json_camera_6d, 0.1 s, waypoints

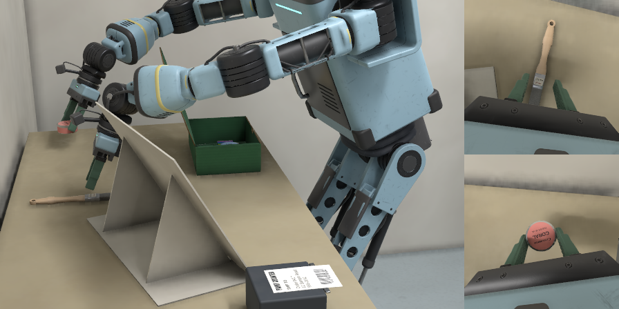R -460 -86 2078, -42 90 5, -50 -28 82, 55. L -330 60 1726, -38 91 19, -16 -27 95, 49. Base. Camera 671, -1 -94 -33
{"right": {"position": [-0.460, -0.086, 2.078], "rotation": [-0.756, -0.321, -0.570, -0.498, -0.283, 0.820], "gripper": 0.055}, "left": {"position": [-0.330, 0.060, 1.726], "rotation": [-0.910, -0.332, -0.248, -0.162, -0.266, 0.950], "gripper": 0.049}, "base": [0.000, 0.000, 0.000]}

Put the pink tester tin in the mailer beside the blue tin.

{"right": {"position": [-0.460, -0.086, 2.078], "rotation": [-0.756, -0.322, -0.571, -0.498, -0.284, 0.819], "gripper": 0.051}, "left": {"position": [-0.330, 0.084, 1.730], "rotation": [-0.911, -0.333, -0.244, -0.157, -0.266, 0.951], "gripper": 0.049}, "base": [0.000, 0.000, 0.000]}
